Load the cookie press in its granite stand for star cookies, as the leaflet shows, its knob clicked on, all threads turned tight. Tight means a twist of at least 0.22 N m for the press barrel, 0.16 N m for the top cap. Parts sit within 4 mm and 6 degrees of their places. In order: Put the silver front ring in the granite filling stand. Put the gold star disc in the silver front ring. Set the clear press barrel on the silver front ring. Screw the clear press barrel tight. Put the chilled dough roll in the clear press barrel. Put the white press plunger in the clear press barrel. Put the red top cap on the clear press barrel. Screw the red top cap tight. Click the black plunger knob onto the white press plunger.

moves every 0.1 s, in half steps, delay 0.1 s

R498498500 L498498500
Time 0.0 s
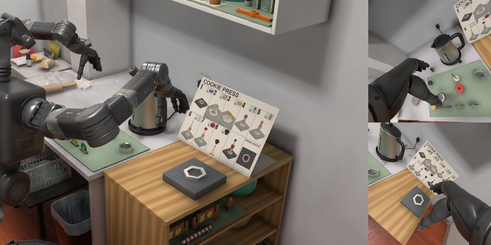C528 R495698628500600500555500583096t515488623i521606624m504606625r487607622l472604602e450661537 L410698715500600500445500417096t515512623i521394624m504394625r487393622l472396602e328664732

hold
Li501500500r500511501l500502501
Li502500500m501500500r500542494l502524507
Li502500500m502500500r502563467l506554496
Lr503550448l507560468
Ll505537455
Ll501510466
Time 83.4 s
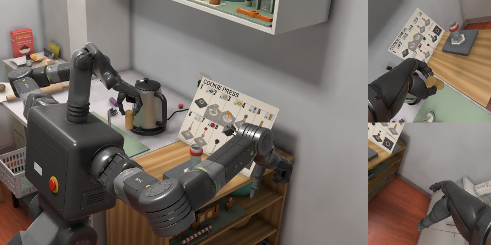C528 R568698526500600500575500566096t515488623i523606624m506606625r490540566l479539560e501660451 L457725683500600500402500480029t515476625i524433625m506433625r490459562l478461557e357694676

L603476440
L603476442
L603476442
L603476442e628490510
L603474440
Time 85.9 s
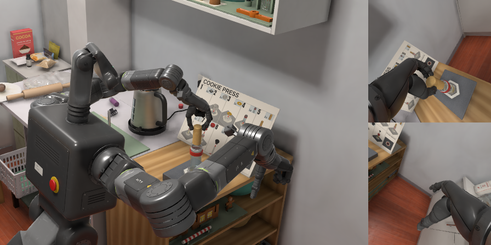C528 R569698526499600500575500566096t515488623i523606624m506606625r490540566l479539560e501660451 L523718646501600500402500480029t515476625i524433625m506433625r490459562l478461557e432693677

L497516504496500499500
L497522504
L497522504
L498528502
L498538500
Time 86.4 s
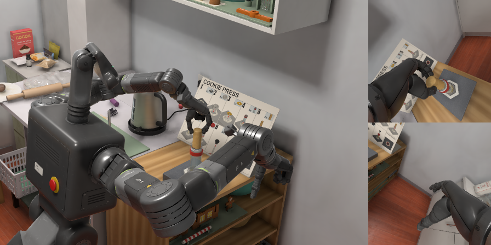C528 R569698526499600500575500566096t515488623i523606624m506606625r490540566l479539560e501660451 L523722646501600498402500480029t515476625i524433625m506433625r490459562l478461557e431696678

L498546500
L498548500
L496542501
L496534499
L498520500
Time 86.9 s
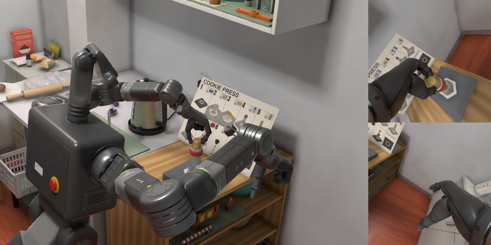C528 R569698526499600500575500566096t515488623i523606624m506606625r490540566l479539560e501660451 L523733646501600498402500480029t515476625i524433625m506433625r490459562l478461557e429702678

hold
L498498500
hold
hold
Lt500499500m500501500
Lt500499500i500501500m500501500
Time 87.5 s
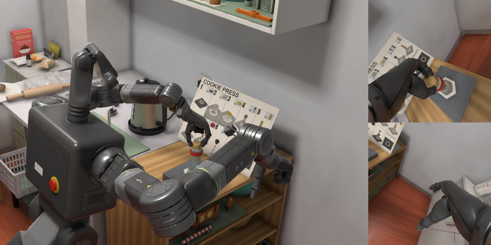C528 R569698526499600500575500566096t515488623i523606624m506606625r490540566l479539560e501660451 L523736646501600498402500480029t515476625i524433625m506433625r490459562l478461557e429704678

Lt500501500i500499500m500499500
Lt500502500i500498500m500498500
Lt500503500i500497500m500497500
L498494500t500505500i500494500m500493500r500500501l500500501
L498476500t500506500i500493501m500492500r500500502l500500502
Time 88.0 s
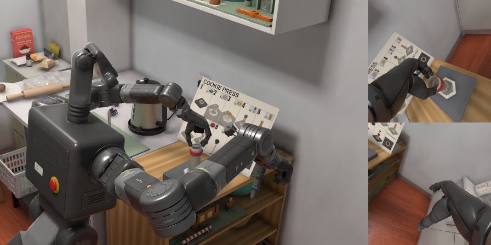C528 R569698526499600500575500566096t515488623i523606624m506606625r490540566l479539560e501660451 L523735646501600498402500480033t515479625i524431625m506431625r490459562l478461557e429704678

L494456503t500504500
L473450520i500497500r500500502e478472515
L448458541l501500501e448476525
L423478562i500499500e417490533
L407494572r500501501e397502530
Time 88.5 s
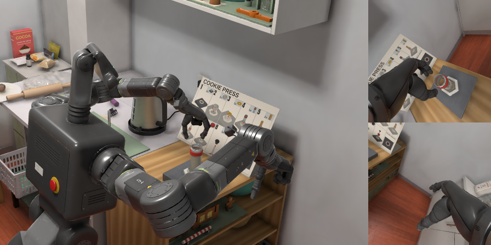C528 R569698526499600500575501566096t515488623i523606624m506606625r490540566l479539560e501661451 L517727651501600498402500480046t515484625i524424625m506423625r490459565l479461559e421699682

L400508577e385508527
L400508579e382504518
L400510577
L402508577
L400510579
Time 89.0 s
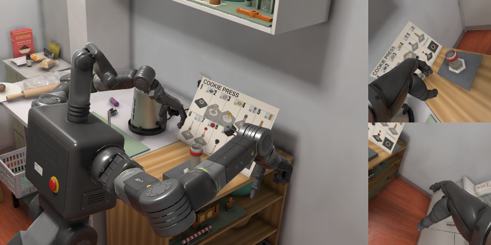C528 R568698526499600500575500566096t515488623i523606624m506606625r490540566l479539560e501660451 L495728668501600498402501480046t515484625i524423626m506423625r490460566l479461559e398700685

L400510579
L402508577502500500500
L402508579
L404510578
L402510579
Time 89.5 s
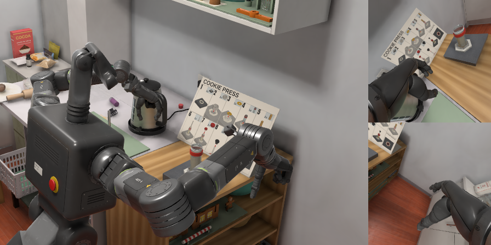C528 R568698526500600500575500566096t515488623i523606624m506606625r490540566l479539560e501660451 L469731689501600499402501480046t515484625i524423626m506423625r490460566l479461559e366698680

L404508578500500502500
L404508580
L404508578
L402510577
L407510576502500500500
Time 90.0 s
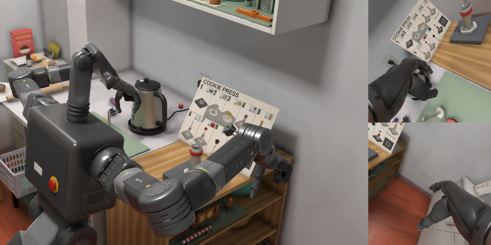C528 R568698526500600500575500566096t515488623i523606624m506606625r490540566l479539560e501660451 L448733706500600499402500480046t515484625i524423626m506423625r490460566l479461559e353694674

L413508571
L432506557
L450504540
L475502521
hold
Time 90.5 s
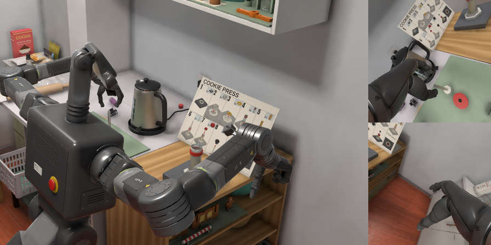C528 R568698526500600500575500566096t515488623i523606624m506606625r490540566l479539560e501660451 L428735721500600500402500480046t515484625i524423626m506423625r490460566l479461559e346691669

hold
hold
hold
hold
L504500499
hold
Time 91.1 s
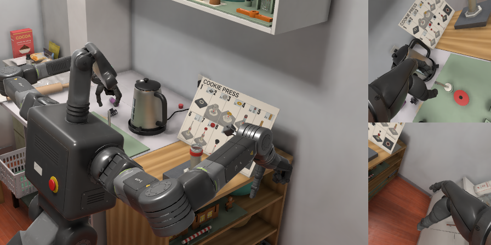C528 R568698526500600500575500566096t515488623i523606624m506606625r490540566l479539560e501660451 L427735722500600500402500480046t515484625i524423626m506423625r490460566l479461559e345691669

hold
hold
L500514500t500497500i500503500m500503500
L500530502t500494500i500506500m500505500
L500546502i500506500m500505500
L502548502t500498500i500501500m500501500
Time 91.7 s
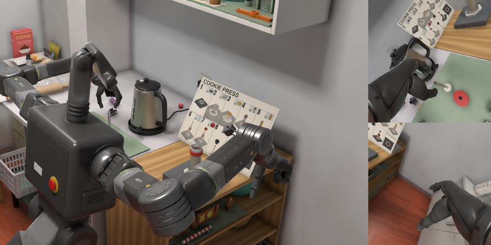C528 R568698526500600500575500566096t515488623i523606624m506606625r490540566l479539560e501660451 L428738722500600500402500480041t515481625i524426626m506426625r490460566l479461559e346691669

L502546502t500497499i500502499m500502499r500500499l500500499
L502536502t500498500i500501500m500502500r500499500l500500501
L500520500t500497500i500502500m500502500r500500499l500500499
L500506500i500502500r500500499
Lt500500499i499500500r500500501l500500501
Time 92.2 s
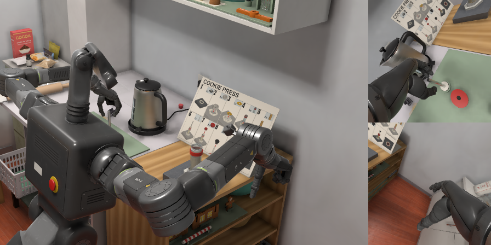C528 R568698526500600500575500566096t515488623i523606624m506606625r490540566l479539560e501660451 L428748722500600500402500480032t515477624i524430625m506429625r490460566l479461559e346692670

Lt500501500i500499500l500500501
Li500499500
Lt500496500i500505500m500505500
Lt500495500i500505500
Lt500495500i500505500m500505500
Lt500496500i500505500m500505500
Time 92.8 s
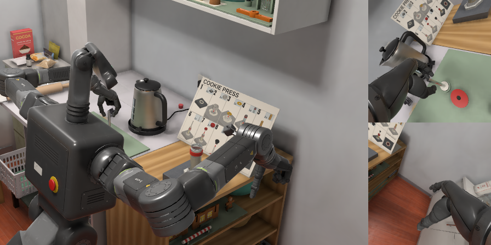C528 R568698526500600500575500566096t515488623i523606624m506606625r490540566l479539560e501660451 L428748722500600500402500480023t515472624i524435625m506434625r490460566l479461560e346692670

Lt500496500i500505500m500505500
Lt500496500i500505500m500505500
Lt500496500i500505500m500505500
Lt500496500i500505500m500505500
Lt500496500i500505500m500505500
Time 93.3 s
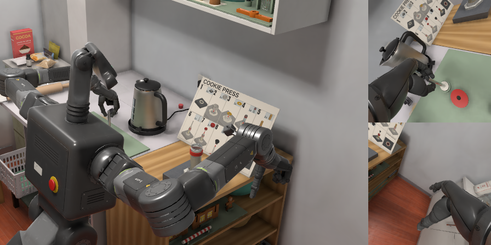C528 R568698526500600500575500566096t515488623i523606624m506606625r490540566l479539560e501660451 L428748722500600500402500480010t515467624i524442626m506442625r490460566l479461560e346692670

Lt500496500i500506500m500505500
Lt500501500i500506500m500505500
L500500500t500496499i499502499m500502499r500500499
Lt501491497i499502498m500502498r500500497l500500498
Lt501488496l501500497
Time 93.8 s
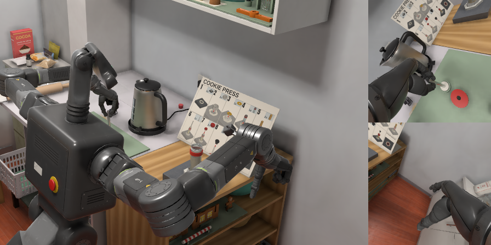C528 R568698526500600500575500566096t515488623i523606624m506606625r490540566l479539560e501660451 L428748722500600500402500480005t515466625i524447626m506446626r490460566l479461560e346692670

L500488500t501489497i499504498m500504498r500500497
L502466500t500491498m500505498r500500497l501499497
L513444492t500492498i499506498r500500497
L532434476r500500497l500500498
L555438455r500500497l500500498
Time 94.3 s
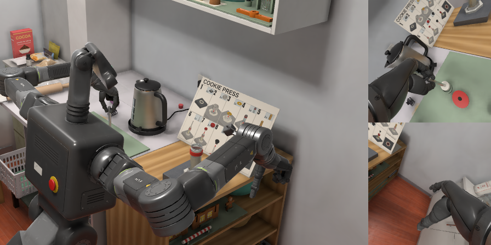C528 R568698526500600500575500566096t515488623i523606624m506606625r490540566l479539560e501660451 L429741721500600500402500480004t515464624i524446625m507445626r490460561l479460555e346692669

L575448438
L589456427r500499497l500499498e535508525
L591460426
L593458426
L591460424t501491497m499506497r499499499l500499499
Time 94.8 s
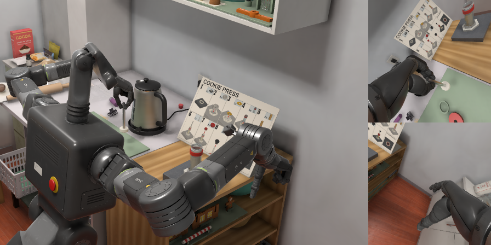C528 R568698526500600500575500566096t515488623i523606624m506606625r490540566l479539560e501661451 L448729706500600500402500480003t515464624i524446625m507445626r491459557l479459552e352693674

L591460424
L591460426
L591460424m500505498r500498499
L591460424e599496528
L589460426e604490522
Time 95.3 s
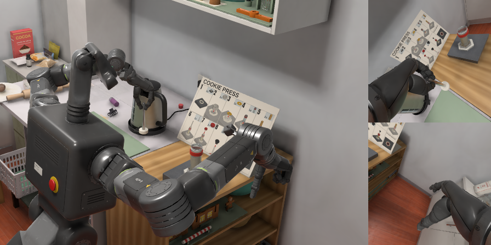C528 R568698526500600500575500566096t515488623i523606624m506606625r490540566l479539560e501660451 L471720688500600500402500480003t515464624i524446625m506446625r490457556l478458551e371696682

L591460426e611484517
L589462426e611484511
L589460426e613480503
L589458426e614476496
L589460427e613472487
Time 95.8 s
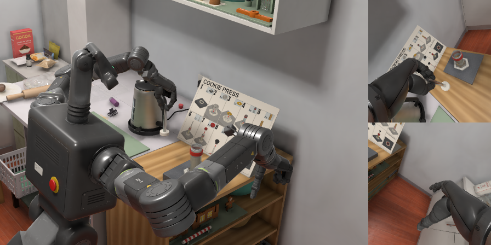C528 R568698526500600500575500566096t515488623i523606624m506606625r490540566l479539560e501661451 L493710670500600500402500480003t515464624i524446625m507446625r490457556l478458551e397693686

L587462425
L587460425
L585464427
L585474429
L566496445
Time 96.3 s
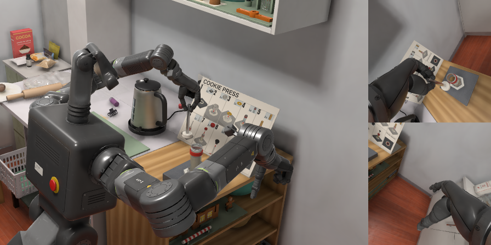C528 R569698526500600500575500566096t515488623i523606624m506606625r490540566l479539560e501661451 L515702652500600500402500480003t515464624i524446625m507446625r490457556l478458551e424686681

L537522467
L512530489
L498518500
hold
hold
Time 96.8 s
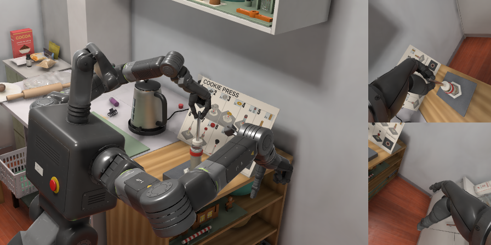C528 R568698526500600500575501566096t515488623i523606624m506606625r490540566l479539560e501661451 L523706646500600500402500480003t515464624i524446625m507446625r490457556l478458551e434686676

L498498498
hold
hold
L494498501
hold
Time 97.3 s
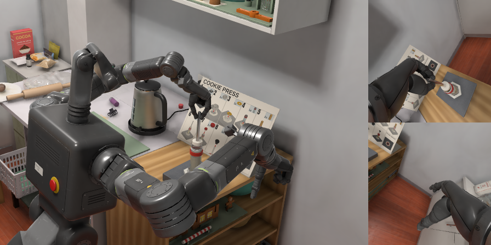C528 R569698526499600500575500566096t515488623i523606624m506606625r490540566l479539560e501661451 L523706646500600500402500480003t515464624i524446625m507446625r490457556l478458551e434686676

L494496501
hold
hold
Lt502491498
L498500502
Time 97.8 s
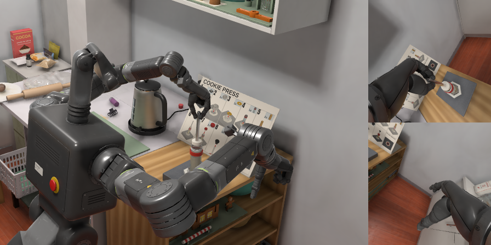C528 R569698526499600500575500566096t515488623i523606624m506606625r490540566l479539560e501661451 L522706646500600500402500480003t515464624i524446625m507446625r490457556l478458551e433686676

L497508504e496496501
L499518506502500500500e498502502
L497520506
L498524502
L498530502
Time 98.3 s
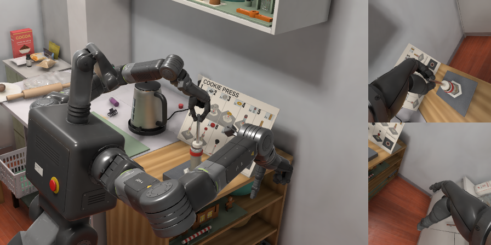C528 R569698526499600500575501566096t515488623i523606624m506606625r490540566l479539560e501661451 L522709647500600501402500481003t516464625i524446625m507446625r490457556l478458551e433687677

L498542500
L498544500
L498536500
L498520500
hold
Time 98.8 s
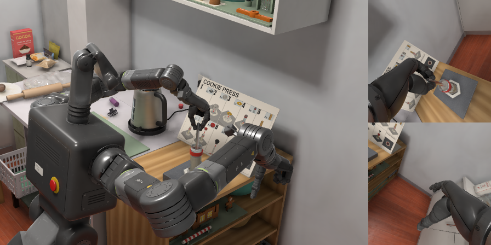C528 R569698526499600500575500566096t515488623i523606624m506606625r490540566l479539560e501661451 L523719647500600501402500481003t516464625i524446625m507446625r490457556l478458551e432692678

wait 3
Lt501493498i499504499m500503499
Lt500498499i500501499m500501499
Lt500501500i500499500m500499500
Lt500501500m500499500
Lt500502500i500498500m500498500
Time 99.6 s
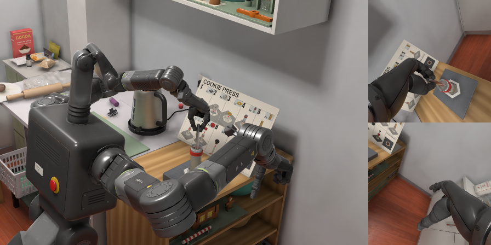C528 R569698526499600500575500566096t515488623i523606624m506606625r490540566l479539560e501661451 L523719647500600501402500480005t516465625i525445625m507445626r490457556l478458551e432693678

L496494501t500502500i500498500m500498500
L496478501t500505500i500493500m500493500r500501501l500501501
L496456501t500510500i499489500m500489500r500501502l500502504
L498432500500502500500t499514500i499485500m500485500r500502506l500501503
L494424501498504500500t499516500i499484500m500484500r500501504l501502503
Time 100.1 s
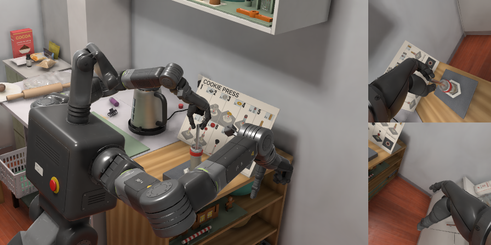C528 R569698526499600500575500566096t515488623i523606624m506606625r490540566l479539560e501661451 L522715647500600501402500480019t516471625i525437626m507437626r490458557l478460553e432691678

L467446518494512501500t499517500i500483500m500483500r500503504l501501504e472478512
L438484538490518501500t500517500i500483500m500483500r500502504
L416520555488520500500i500487500m500487500l500499503
L409542558488518500500l500500502
L407550558490518501500r500499501
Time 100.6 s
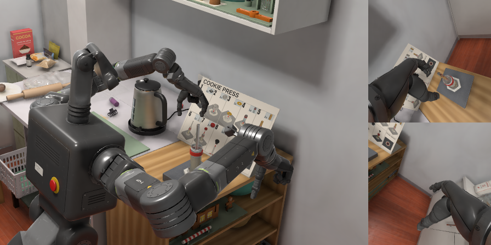C528 R568698526499600500575500566096t515488623i523606624m506606625r490540566l479539560e501661451 L511708654500600494400499492072t515496625i524410626m507410626r490461564l479461559e417692683

L409550556490518501500r500499501
L407550556490518501500r500499501
L407550558490518501500e395528504
L409548558490518501500e397520498
L409550558490518501500e402516493
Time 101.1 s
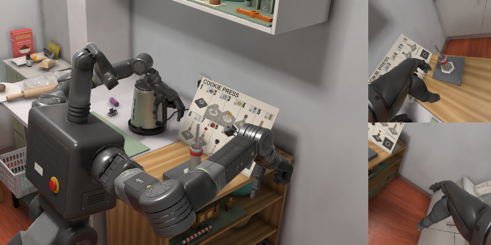C528 R569698526499600500575500566096t515488623i523606624m506606625r490540566l479539560e501661451 L491719666498599487400499506074t515498625i524409626m507409626r490460566l478461560e396700685

L409552558488518502500e411516488
L409550556490518503500e419510485
L409550556490518503500
L409550556492518503500
L411550558490518503500
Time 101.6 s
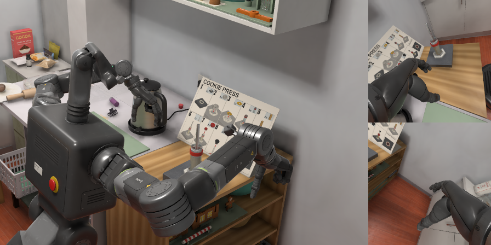C528 R568698526500600500575500566096t515488623i523606624m506606625r490540566l479539560e501660451 L469732679495598479402499521074t515498625i524409626m507409626r490460566l478461560e375703682

L411552558490518503500
L411552556491518505500
L412550554491520505500
L412550554491520505500
L411550556491518505500
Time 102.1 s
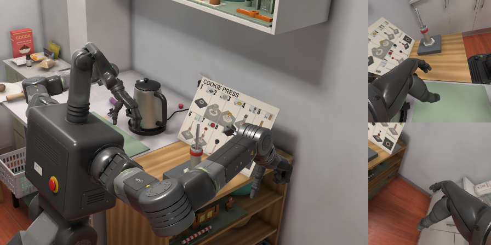C528 R568698526500600500575500566096t515488623i523606624m506606625r490540566l479539560e501660451 L447744692489596473407499536074t515498625i524409626m507409626r490460566l478461560e365704679

L411552556491518505500
L413552557491518505500e512508504
L418550553491518505500
L425544548493516505500
L438534538495514503500
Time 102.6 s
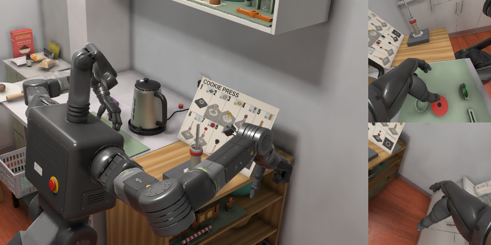C528 R568698526500600500575500566096t515488623i523606624m506606625r490540566l479539560e501661451 L425757706482593467413500549074t515498625i524409626m507409626r490460566l478461560e366706679

L456524526497510504500
L478512515
L493504505500502502500
hold
hold
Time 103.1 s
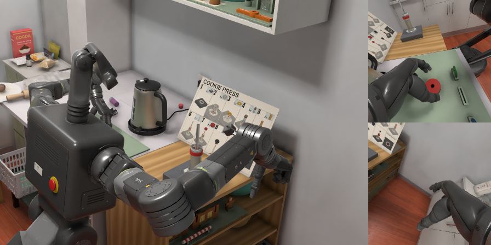C528 R568698526500600500575500566096t515488623i523606624m506606625r490540566l479539560e501661451 L415763712478591466417500555074t515498625i524409626m507409626r490460566l478461560e370709680

L500498498
hold
L500506500
L502520500
L502534500
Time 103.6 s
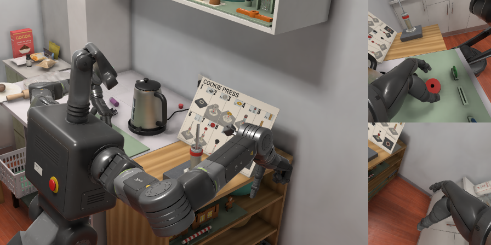C528 R568698526500600500575500566096t515488623i523606624m506606625r490540566l479539560e501661451 L415763712477591466417500555074t515498625i524409626m507409626r490460566l478461560e370709680

L502542502
L502540502
L502536500
L502524500
L500512500
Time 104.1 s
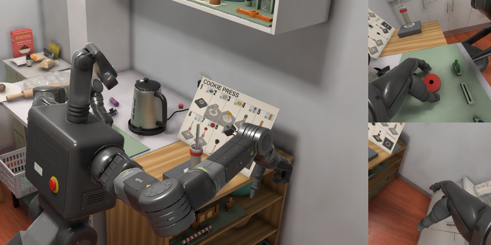C528 R568698526500600500575500566096t515488623i523606624m506606625r490540566l479539560e501661451 L416773712477591466417500555074t515498625i524409626m507409626r490460566l478461560e373713680

hold
Lm499500500
hold
Li500501500m499503500
Lt500497500i500503500m499505500
hold
Li500503500m499505500
Lt500497500i500503500m499505500
Li500504500
Lm499505500
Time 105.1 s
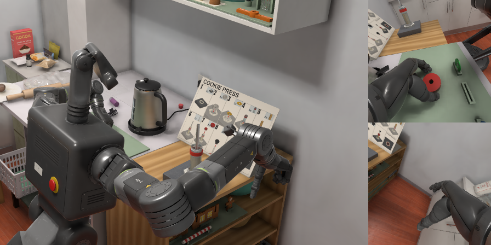C528 R568698526500600500575500566096t515488623i523606624m506606625r490540566l479539560e501661451 L416774712478591466417500555066t515493625i524414626m507411625r490460566l478461560e374714680

Lt500497500i500504500
Li500504500
Li500504500m499505500
Lt500497500i500504500m499500500
Li500505500
Lt500497500i500505500
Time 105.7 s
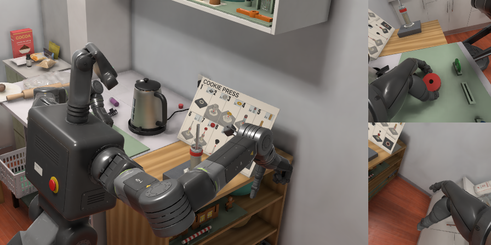C528 R568698526500600500575500566096t515488623i523606624m506606625r490540566l479539560e501661451 L416774712478591466417500555059t515490625i524420626m507411625r490460566l478461560e374714680

Lt500497499i500506499
Lt500502499i500501499
Lt500494499i499504499m500504500r500500499l500500499
Lt501484498i499507499m500508499r500500497l501500497
Lt502478498i499510499m499512499
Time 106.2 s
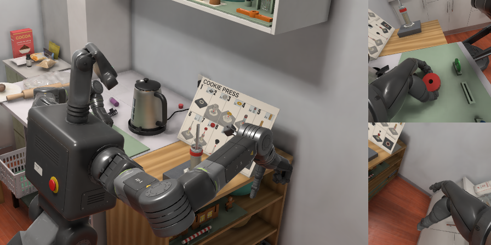C528 R568698526500600500575500566096t515488623i523606624m506606625r490540566l479539560e501661451 L416774712478591466417500555056t515488624i524424625m507411625r490460565l478461559e374713680

L500496500i499512498r500500497l501499497
L500478500t502479497i499518497m499507500r500500497l501499497
L504454499500498500500t502479496i498521496
L520428489500484500500r500500497l500500498
L538414477500468500500t504478496l500500498e445458490
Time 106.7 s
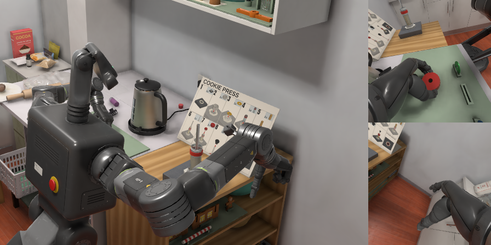C528 R568698526500600500575500566096t515488623i523606624m506606625r490540566l479539560e501661451 L416769712478591466416500554048t514485624i525423626m506420625r490460560l479460554e372712680

L556410463500452500500i498519496r500499497l500500498
L565408454500442500500
L572412449498436500500
L576414450498436498500r499499499l500499499
L580418448498434498500
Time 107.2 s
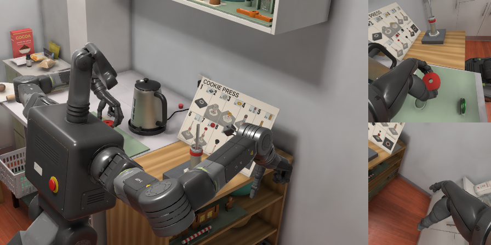C528 R568698526500600500575500566096t515488623i523606624m506606625r490540566l479539560e501661451 L431748702493591460401499515048t514485624i525424626m506421625r491459557l479460552e357702676

L584422445500434498500
L587432441500434500500i497519496r500499499l500499499
L589438440500436500500
L591446438500436498500
L593452438500438498500
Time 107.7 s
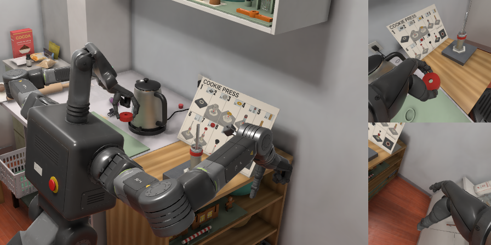C528 R568698526500600500575500566096t515488623i523606624m506606625r490540566l479539560e501661451 L453731689514592463408499461048t514485624i524423626m506421625r490458556l478458551e350695672

L594454436498438498500
L598454437498438500500e599526546
L597454439500436500500
L600452437500434500500
L598454437500434498500
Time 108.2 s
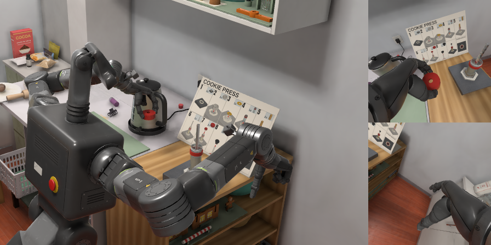C528 R568698526500600500575500566096t515488623i523606624m506606625r490540566l479539560e501660451 L477720674532591475439499421048t514485624i524423626m506421625r490458556l478458551e368700681

L598454435500436500500t505477496m501503499r500499500
L598454433500436500500e715462491
L598456433500436502500e700426469
L598456433502436502500e681396446
L596454433502436502500e658370425
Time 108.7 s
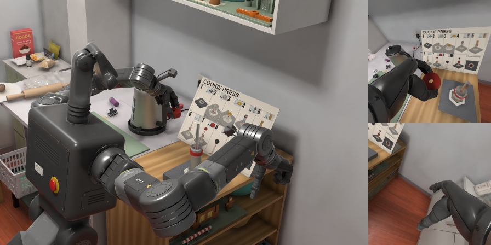C528 R569698526499600500575501566096t515488623i523606624m506606625r490540566l479539560e501661451 L502709659541591494488499401048t516485625i524423626m507421624r490457556l478458551e417695683

L592464434502436500500e636360404
L583478443500436500500e614376391
L556502461500444498500e584422407
L527522480500458498500e555468437
L505524495500476498500e524494473
